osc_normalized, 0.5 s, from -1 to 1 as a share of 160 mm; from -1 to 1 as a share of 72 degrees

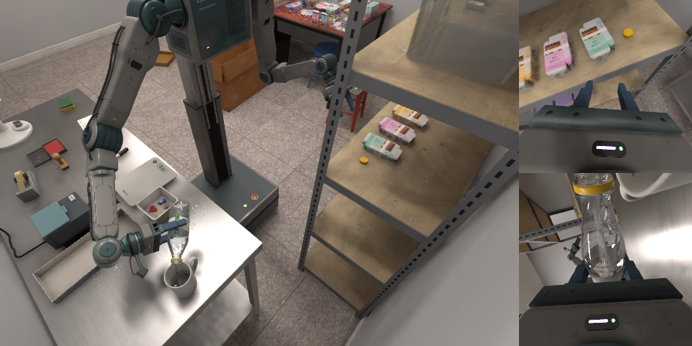R 466 -547 973, 22 92 -31, -22 -26 -94, 56. L 572 238 1029, 71 -16 -68, -39 -90 -20, 46. Camera 957 -681 1740, -46 46 -76, 73 68 -3

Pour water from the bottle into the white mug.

[-0.001, -0.003, 0.009, 0.003, 0.004, 0.000, 0.05, 0.000, 0.000, 0.000, 0.000, 0.000, 0.000, 0.16]
